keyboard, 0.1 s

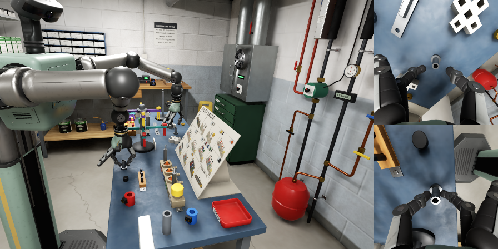R -275 533 883, 1 100 -1, -99 1 -16, 18, tips 0 -19 145, 23 103 128, 0 16 146, -23 103 129. L -52 490 1341, -1 100 -1, 70 1 72, 41, tips 0 30 145, 23 -98 133, 0 -28 147, -23 -100 131. Base. Camera 564, 2 35 94, 100 -5 0

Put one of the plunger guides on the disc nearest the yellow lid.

R> f1 x5 thumb 0 -5 2 index 0 2 -1 middle 0 9 4 ring 0 1 -2
